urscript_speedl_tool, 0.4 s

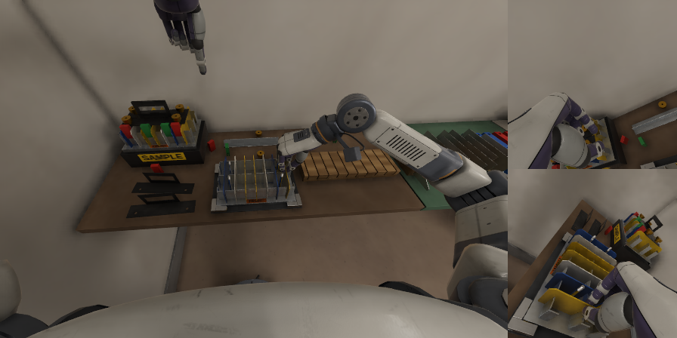R 93 394 315, -9 100 1, -99 -9 7, 0, tips 15 39 124, 17 51 125, 7 45 63, -10 43 56, -22 42 51. L -114 148 412, 0 100 0, 23 0 -97, 4, tips 15 -33 125, 15 -61 125, 6 -44 74, -10 -40 66, -21 -39 60. Base. Head -4 52. Camera 477, 0 78 62, 100 0 0

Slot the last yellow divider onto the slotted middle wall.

speedl(in_tool([-0.001, 0.000, 0.004, 0.00, 0.00, 0.00]), a=5) # right
rq_move(255) # right
set_thumb([0.002, 0.002, 0.000]) # right
set_index([0.000, 0.003, 0.001]) # right
set_middle([0.000, 0.000, 0.000]) # right
set_ring([0.000, 0.000, 0.000]) # right
set_little([0.000, 0.000, 0.000]) # right
speedl(in_tool([0.000, 0.000, 0.000, 0.00, 0.00, 0.00]), a=5) # left
rq_move(244) # left
set_thumb([0.000, 0.000, 0.000]) # left
set_index([0.000, 0.000, 0.000]) # left
set_middle([0.000, 0.000, 0.000]) # left
set_ring([0.000, 0.000, 0.000]) # left
set_little([0.000, 0.000, 0.000]) # left
set_base([0.000, 0.000, 0.000])
set_head([0.00, 0.00])
